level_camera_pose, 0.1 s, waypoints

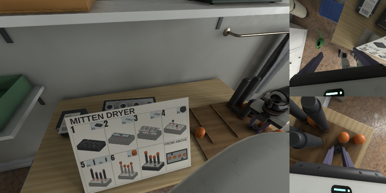R 568 544 364, 24 96 13, 46 0 -89, 30. L -385 294 42, 0 100 0, 73 0 69, 128. Base. Head -32 42. Camera 570, 0 67 74, 100 0 0
R642636341524596513546500411030 L404574261500600500573500569128 B500500500 E500500

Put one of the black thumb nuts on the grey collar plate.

R641634341524596513546500411020 L404573261500600500574500568128
